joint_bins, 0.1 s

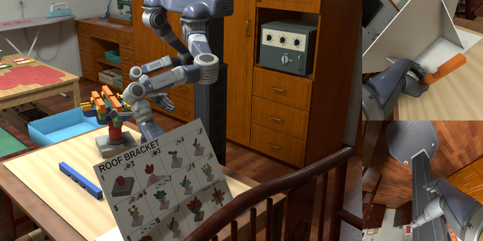R joints -3 -34 9 111 39 -114 77, 85 -81 832, -42 90 -13, -31 -27 -91, 96, tips 15 -12 123, 21 106 124, 4 106 125, -13 107 122, -28 104 102. L joints 64 76 -88 54 40 -85 95, 483 626 934, 0 0 -100, 18 -98 0, 14, tips 16 -32 124, 24 -62 125, 7 -61 125, -10 -40 58, -21 -39 53. Torso joints 630. Base. Camera 942 1744 1606, -42 -82 -40, -89 46 -3

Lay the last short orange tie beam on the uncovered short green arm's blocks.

128 128 128 127 128 128 128 255 128 128 128 128 128 128 128 128 128 128 128 128 128 128 128 136 134 129 150 132 123 122 0 128 128 128 128 128 128 128 128 128 128 128 128 128 128 128 129 128 128 128
